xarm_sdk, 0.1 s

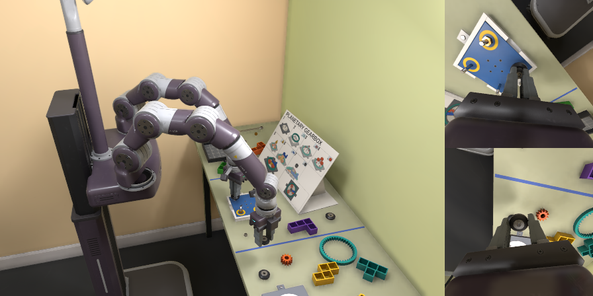R 452 -407 120, 0 1 -100, 93 36 0, 38. L 444 -64 58, 0 1 -100, -56 83 1, 12. Base. Camera 122 -1259 1040, 19 83 -52, 97 -23 -2
right.set_servo_cartesian([451.6, -407.2, 120.0, -179.9, -0.5, 111.0])
right.set_gripper_position(346)
left.set_servo_cartesian([444.2, -64.3, 58.2, 179.6, 0.3, -145.8])
left.set_gripper_position(107)
base.move(0.0, 0.0, 0.0)

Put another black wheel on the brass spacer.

right.set_servo_cartesian([451.7, -407.4, 120.0, -179.9, -0.5, 111.0])
right.set_gripper_position(330)
left.set_servo_cartesian([444.2, -64.3, 57.5, 179.4, -0.3, -173.0])
left.set_gripper_position(0)
